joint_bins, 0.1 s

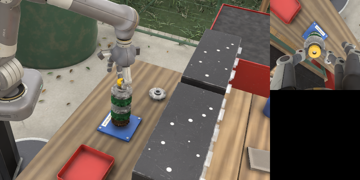R joints 25 10 24 98 -29 85 -133, 550 -27 265, 0 0 -100, -32 95 0, 34, tips 0 -31 175, 30 95 176, 0 26 177, -30 94 176. Torso joints 625. Camera 562 -985 1012, 4 77 -64, 100 1 7

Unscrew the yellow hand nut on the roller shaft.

137 129 138 128 126 128 105 32 128 128 128 128 128 128 128 128 128 128 128 128 128
